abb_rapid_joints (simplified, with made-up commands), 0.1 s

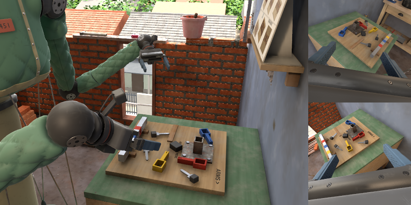R joints 21 37 -18 118 -99 71 -34, 699 -158 288, 26 81 -53, 95 -30 1, 110. L joints -16 18 47 128 -90 91 -52, 468 503 251, 62 -66 -41, -73 -68 -1, 110. Torso joints 838. Camera 969 -678 652, -36 83 -42, 92 40 1
T_ROB_R: MoveAbsJ [20.9,37.4,-17.5,118.5,-99.1,71.0,-33.8], v10, fine, tool0;
T_ROB_R: g_MoveTo 110.0;
T_ROB_L: MoveAbsJ [-15.5,18.1,46.7,127.6,-89.7,91.4,-52.0], v10, fine, tool0;
T_ROB_L: g_MoveTo 110.0;
Set_torso [837.9];

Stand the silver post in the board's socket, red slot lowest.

T_ROB_R: MoveAbsJ [20.0,36.0,-21.0,120.2,-102.2,70.5,-33.0], v300, fine, tool0;
T_ROB_R: g_MoveTo 103.0;
